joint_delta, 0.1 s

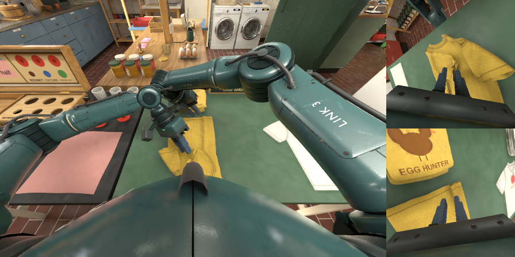R joints 97 -14 -121 55 -88 93 66, 531 -10 65, 17 -54 -82, -6 -84 54, 18. L joints 64 36 -73 110 99 -79 -147, 343 28 69, -33 -45 -83, 48 68 -56, 18. Torso joints 360. Base. Head 0 50. Camera 106 0 464, 64 0 -77, 0 -100 0

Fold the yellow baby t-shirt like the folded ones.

R502502505504501494501500 L505503498508494499536500 B500500500
